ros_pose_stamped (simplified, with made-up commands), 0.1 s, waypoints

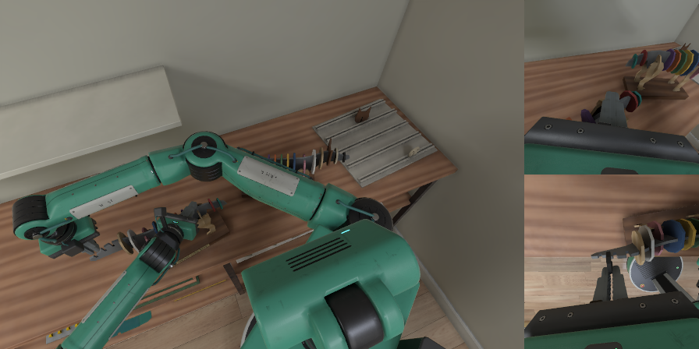R 638 156 286, 0 -1 -100, -40 -92 1, 5. L 538 -110 213, 32 -85 -41, -93 -36 2, 0. Base. Camera 102 73 994, 34 -43 -83, -82 -57 -4
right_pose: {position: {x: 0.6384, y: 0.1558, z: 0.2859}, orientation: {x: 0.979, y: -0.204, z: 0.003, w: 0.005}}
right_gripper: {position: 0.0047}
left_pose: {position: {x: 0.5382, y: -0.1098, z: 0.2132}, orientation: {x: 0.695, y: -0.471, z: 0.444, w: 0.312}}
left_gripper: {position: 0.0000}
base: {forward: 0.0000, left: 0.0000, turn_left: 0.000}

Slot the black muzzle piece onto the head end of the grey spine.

right_pose: {position: {x: 0.6433, y: 0.1776, z: 0.2768}, orientation: {x: 0.982, y: -0.190, z: 0.006, w: 0.004}}
right_gripper: {position: 0.0004}
left_pose: {position: {x: 0.5385, y: -0.1095, z: 0.2097}, orientation: {x: 0.698, y: -0.473, z: 0.440, w: 0.308}}
left_gripper: {position: 0.0005}
base: {forward: 0.0001, left: 0.0003, turn_left: 0.000}
